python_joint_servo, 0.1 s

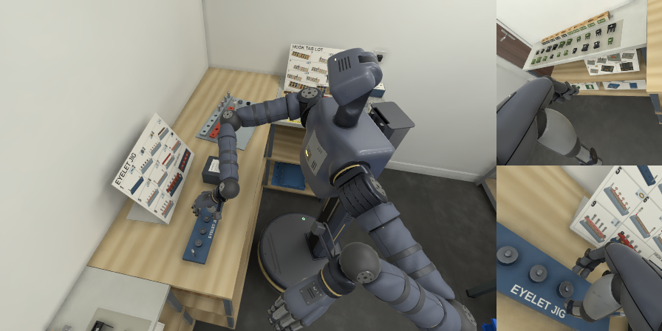R joints 76 10 -98 93 41 -92 109, 536 17 65, 0 0 -100, 93 -36 0, 40, tips 15 19 125, 24 74 126, 7 75 125, -10 40 66, -22 39 59. L joints 127 111 -90 136 -98 94 -144, 328 442 316, 0 0 -100, -97 -26 0, 96, tips 15 12 123, 21 -106 124, 4 -106 125, -13 -107 122, -28 -104 102. Torso joints 698. Base. Camera 475 560 990, -13 -64 -76, -98 17 2
right.servo_j([1.331, 0.169, -1.717, 1.618, 0.707, -1.604, 1.905])
right.gripper.move(0.040)
right.move_thumb(0.015, 0.019, 0.125)
right.move_index(0.024, 0.074, 0.126)
right.move_middle(0.007, 0.075, 0.125)
right.move_ring(-0.010, 0.040, 0.066)
right.move_little(-0.022, 0.039, 0.059)
left.servo_j([2.214, 1.940, -1.577, 2.368, -1.710, 1.645, -2.511])
left.gripper.move(0.096)
left.move_thumb(0.015, 0.012, 0.123)
left.move_index(0.021, -0.106, 0.124)
left.move_middle(0.004, -0.106, 0.125)
left.move_ring(-0.013, -0.107, 0.122)
left.move_little(-0.028, -0.104, 0.102)
torso.move(0.698)
base.move(0.000, 0.000, 0.000)

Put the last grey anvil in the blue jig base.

right.servo_j([1.387, 0.245, -1.696, 1.734, 0.758, -1.656, 1.921])
right.move_thumb(0.014, 0.019, 0.125)
right.move_middle(0.006, 0.074, 0.125)
right.move_ring(-0.010, 0.040, 0.065)
left.servo_j([2.214, 1.940, -1.577, 2.371, -1.711, 1.644, -2.509])
